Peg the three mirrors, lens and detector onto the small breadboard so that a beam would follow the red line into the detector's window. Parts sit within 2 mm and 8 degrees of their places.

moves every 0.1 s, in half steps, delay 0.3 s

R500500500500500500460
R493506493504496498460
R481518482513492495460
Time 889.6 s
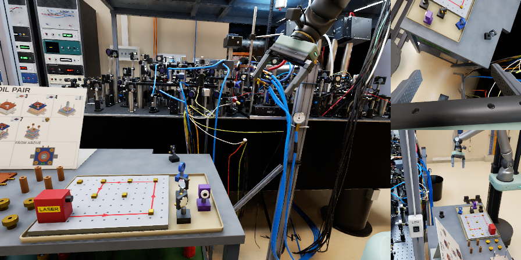C516 R551506395450586502448468579110e575416313

R468528473521486492466
R459536465524482489500
R453540459526478486500
R453540456526478486500
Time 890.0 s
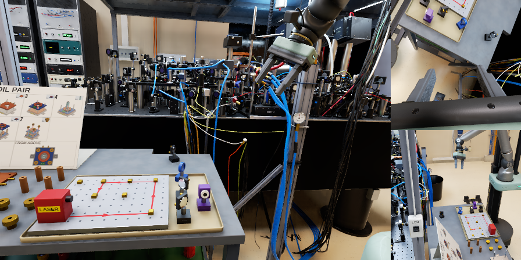C516 R549509393451587505444464575049e575416310

R453540456525478485500
R453542456522476482500
R453542456521476481500
R453542456519476480500
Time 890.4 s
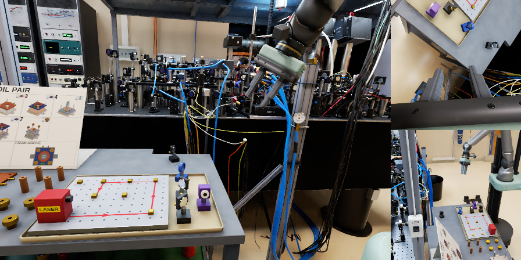C516 R538518384459590515429458556040e572413302

R452542455518474478500
R452544455518474478500
R455546455515476478500
R453546456511476477500
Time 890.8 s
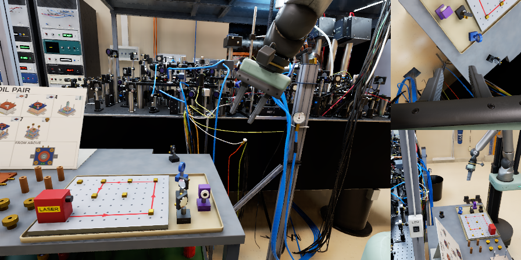C516 R529526375468592522416461538040e570412298

R453546456509474476500
R455548458509474476500
R459550462508474474500
R461552466505476474500
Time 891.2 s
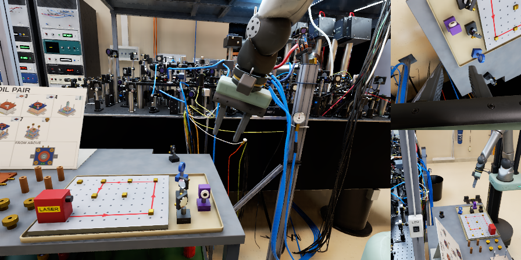C516 R517537364481594527404476514040e563413299

R471544475502480480500
R484534488501486484500
R494520497500492492500
R497508500
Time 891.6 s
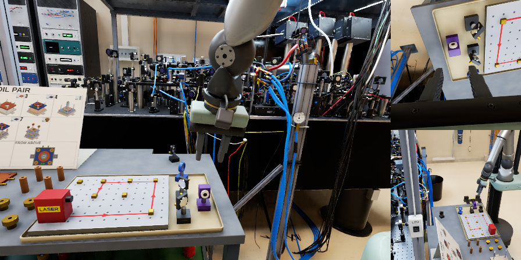C516 R508549356493595529400495494040e547417300

hold
hold
R500502500
R502516504
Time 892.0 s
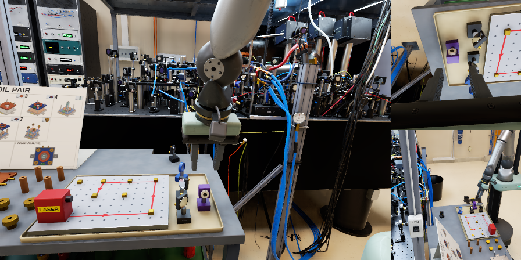C516 R507552355497596529401500489040e540420301

R503532511
R503546517
R505554518
R502558518
R502556518
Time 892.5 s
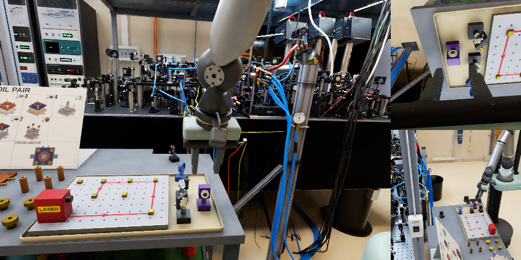C516 R507555356497596529401500489040e537422303

R500548514
R500538511
R499526507
R500516506
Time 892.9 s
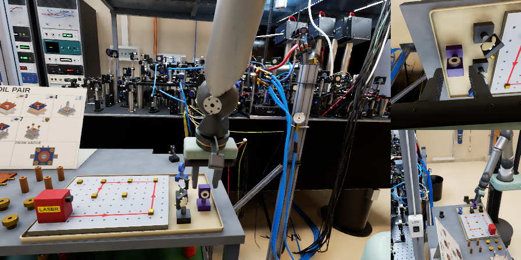C516 R508568360497596529401500489040e526430310

R500506503
hold
R500500500500498500460
hold
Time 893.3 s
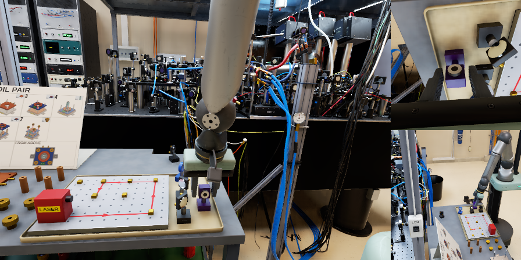C516 R508575362497596529401500489040e521435313

hold
hold
hold
hold
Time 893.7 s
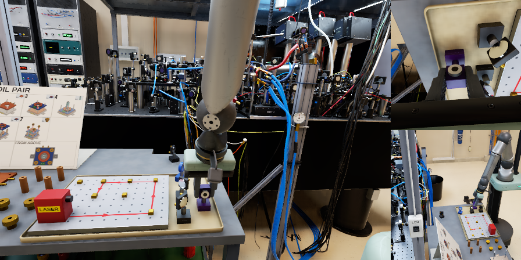C516 R508575362496596529401500488027e521435313

R500484500500498500500
R499470499500492500500
R496464499500480500500
R494464500500468500500
R494464500500462500500
R490466499500462500500
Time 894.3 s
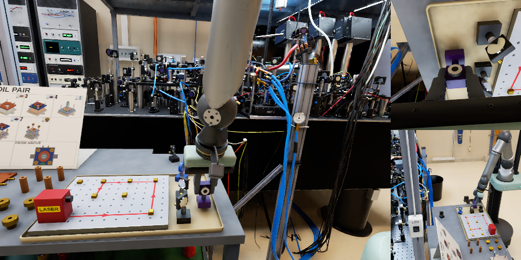C516 R507572362495596529401500485027e524432312

R484466499500464500500
R482466499500462500500
R480470501500462500500e565488530
R476474499500464500500
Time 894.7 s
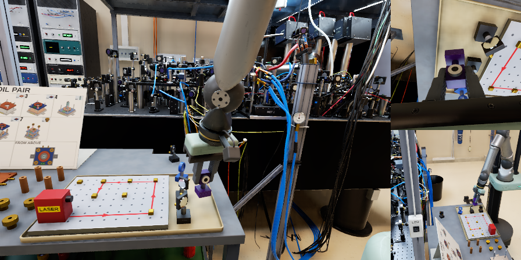C516 R506564362488596527409500459027e536426315

R472476501499462501500
R469478498499462501500
R467482500500464500500
R466486498500462500500
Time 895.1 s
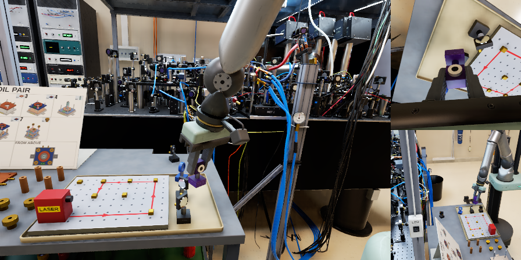C516 R501557362481596523424501435027e549423320

R465492500500462500500
R465492500499464501500
R462494497499464501500
R463496498500462500500
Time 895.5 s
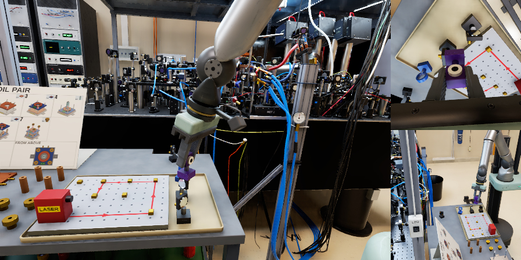C516 R494553362476596516446500416027e557425327

R463500498500462500500
R463500498500462500500
R465502500500464500500e510538548
R465504500500464500500e506542547
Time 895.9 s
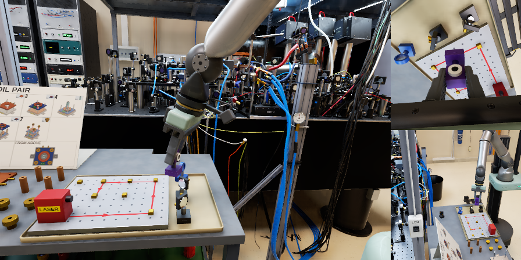C516 R486552362472596508473500404027e561430336

R465504500499462501500
R465504497500462503500
R466506498501464501500
R465506497500464500500
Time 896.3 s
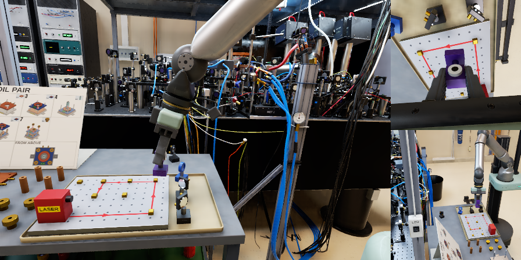C516 R478552362471596500501500400027e563439346

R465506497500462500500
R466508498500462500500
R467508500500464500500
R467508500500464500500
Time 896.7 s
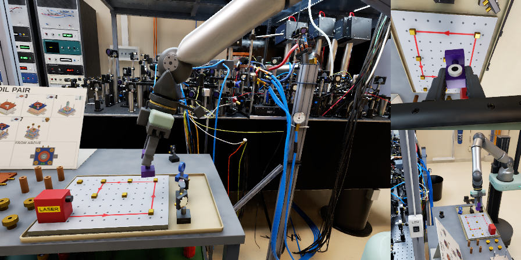C516 R470553361472596491530500405027e562448354

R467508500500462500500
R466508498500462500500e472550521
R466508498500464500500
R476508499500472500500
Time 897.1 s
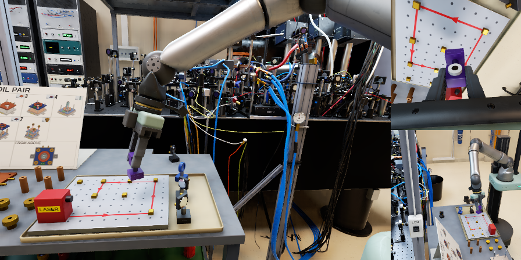C516 R463555361476596483556500417027e557458360

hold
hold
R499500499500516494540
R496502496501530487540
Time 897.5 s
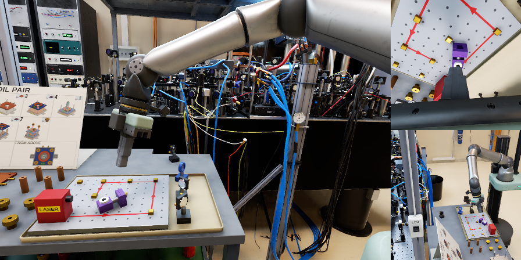C516 R456557361481596477576499435000e550468363

R497502494501534484537
R497502497501536484500
R497502497502536486500
R497502494504536487500
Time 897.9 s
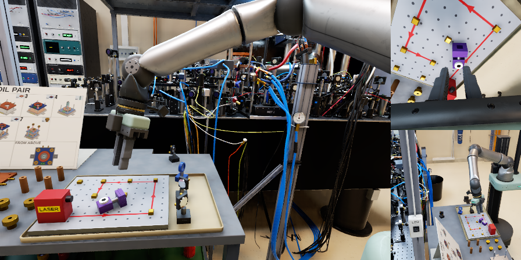C516 R455557360484596479569496428037e548466362

R497502494504536487500
R496502496504536487500e475488482
R496502496504536487500
R498502496505536489500
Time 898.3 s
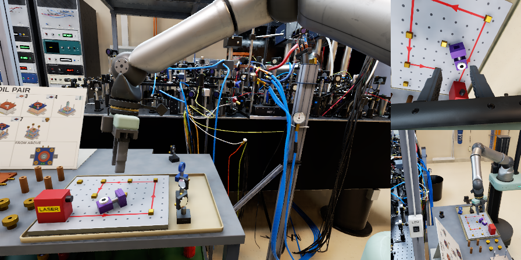C516 R455558359489598484546491411043e542461357

R497500494505536489500
R496502496504536490500
R497502497507536490500
R498500496507536490500
